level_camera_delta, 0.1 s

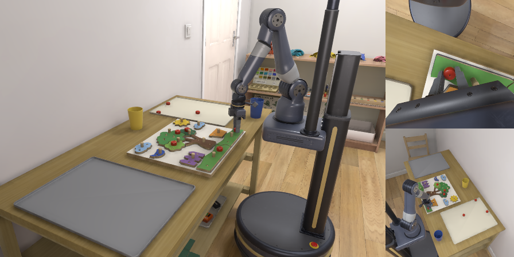R 232 582 1375, 0 100 0, 17 0 -98, 28. Base. Camera 1449, 0 39 92, 100 -1 0

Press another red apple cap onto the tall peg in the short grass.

R500505500500500500472 B500500500
